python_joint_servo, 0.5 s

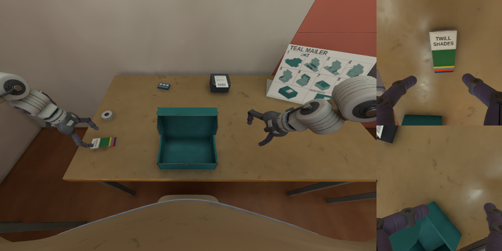R joints 84 61 -94 128 -57 -26 -69, 399 -256 171, 44 25 -86, -67 -54 -50, 86, tips 0 -23 130, 0 79 144. L joints 80 59 -97 72 -67 14 -68, 405 437 95, 4 -26 -97, 99 13 0, 72, tips 0 45 146, 0 -44 147. Torso joints 553. Base. Head 0 55. Camera 93 1 631, 57 0 -82, 0 -100 0
right.servo_j([1.461, 1.061, -1.648, 2.238, -0.996, -0.457, -1.203])
right.gripper.move(0.086)
right.move_thumb(0.000, -0.023, 0.130)
right.move_index(0.000, 0.079, 0.144)
left.servo_j([1.405, 1.031, -1.698, 1.263, -1.175, 0.237, -1.190])
left.gripper.move(0.072)
left.move_thumb(0.000, 0.045, 0.146)
left.move_index(0.000, -0.044, 0.147)
torso.move(0.553)
base.move(0.000, 0.000, 0.000)
head.move(0.000, 0.961)

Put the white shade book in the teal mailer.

right.servo_j([1.461, 1.059, -1.648, 2.235, -0.995, -0.456, -1.205])
right.gripper.move(0.085)
right.move_thumb(0.000, -0.022, 0.130)
left.servo_j([1.405, 1.028, -1.699, 1.259, -1.175, 0.239, -1.192])
left.gripper.move(0.073)
base.move(0.011, -0.001, 0.000)
